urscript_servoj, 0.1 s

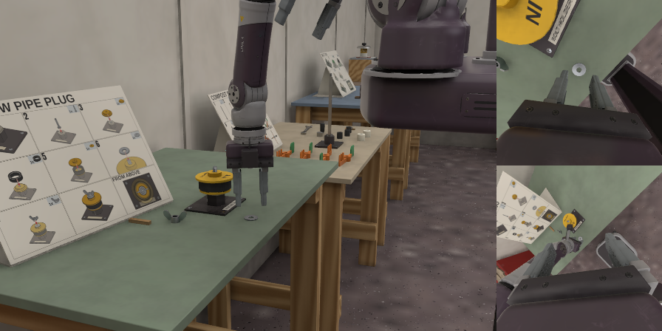R joints -4 -18 6 144 0 23 -136, 333 -169 397, 43 3 -90, -57 -76 -30, 94. L joints -32 69 -2 101 2 13 144, 392 -23 45, -2 1 -100, -92 -40 2, 42. Torso joints 866. Base. Camera -20 970 395, 37 -89 -25, -92 -38 -1
servoj([-0.0764, -0.3185, 0.1030, 2.5110, -0.0017, 0.3970, -2.3718]) # right
rq_move(0) # right
servoj([-0.5653, 1.1997, -0.0305, 1.7655, 0.0286, 0.2267, 2.5149]) # left
rq_move(141) # left
set_torso([0.866])
set_base([0.000, 0.000, 0.0000])

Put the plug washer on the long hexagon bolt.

servoj([-0.5709, 1.2657, -0.0260, 1.7017, 0.0306, 0.2188, 2.5185]) # left
set_base([0.000, 0.000, -0.0001])
